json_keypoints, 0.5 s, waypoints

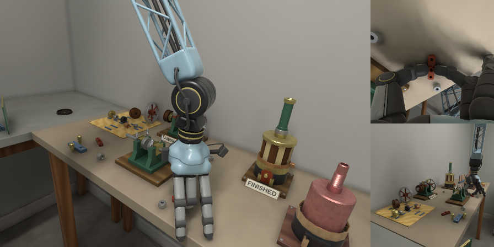R 489 -312 867, 0 0 -100, -81 -58 0, 9, tips 0 -19 158, 30 116 165, 0 13 160, -30 110 168. Base. Camera 68 -464 1253, 87 35 -36, 40 -91 9
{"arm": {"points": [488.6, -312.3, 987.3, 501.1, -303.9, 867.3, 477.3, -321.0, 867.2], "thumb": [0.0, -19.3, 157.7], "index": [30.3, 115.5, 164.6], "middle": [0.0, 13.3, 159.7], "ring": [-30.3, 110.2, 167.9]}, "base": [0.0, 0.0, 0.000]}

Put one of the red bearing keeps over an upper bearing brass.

{"arm": {"points": [488.8, -312.5, 992.0, 497.2, -306.7, 872.0, 481.0, -318.4, 872.0], "thumb": [0.0, -16.5, 156.5], "index": [30.3, 112.5, 167.0], "middle": [0.0, 9.1, 157.5], "ring": [-30.3, 106.9, 169.6]}, "base": [0.1, 0.0, 0.000]}
